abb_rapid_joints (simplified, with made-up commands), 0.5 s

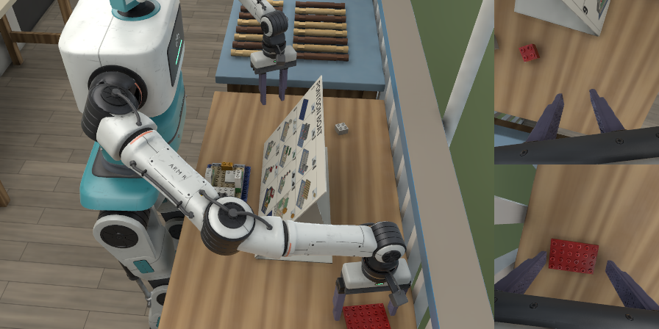R joints 66 40 -75 49 -103 78 -89, 571 -403 33, 0 0 -100, -99 -12 0, 114. L joints 72 68 -92 119 74 -77 -15, 367 298 83, 0 0 -100, -93 -36 0, 50. Torso joints 394. Base. Camera 341 -973 1067, -3 70 -71, 100 3 -1
T_ROB_R: MoveAbsJ [66.0,40.1,-75.1,49.4,-103.3,77.6,-88.7], v10, fine, tool0;
T_ROB_R: g_MoveTo 114.0;
T_ROB_L: MoveAbsJ [71.6,67.8,-92.2,119.5,74.1,-76.7,-15.4], v10, fine, tool0;
T_ROB_L: g_MoveTo 50.5;
Set_torso [394.0];
Set_base [0.0,0.0,0.0];

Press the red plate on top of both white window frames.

T_ROB_R: MoveAbsJ [65.8,36.8,-75.1,43.1,-103.2,76.0,-91.8], v60, fine, tool0;
Set_base [-0.1,0.0,0.0];
